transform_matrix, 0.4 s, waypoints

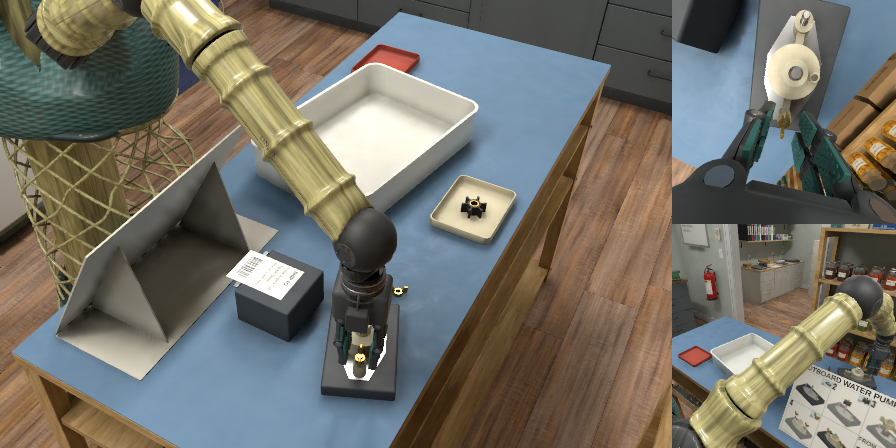R 735 -769 94, 0 1 -100, 100 -6 0, 34. Base. Camera 798 -1484 989, -11 74 -67, 99 14 0
matrix: 0.062 0.998 -0.002 0.735 0.998 -0.062 0.010 -0.769 0.010 -0.003 -1.000 0.094; gripper: 0.034
base: 0.000 0.000 0.000

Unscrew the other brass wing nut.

matrix: 0.754 0.657 -0.004 0.736 0.657 -0.754 0.008 -0.768 0.002 -0.009 -1.000 0.103
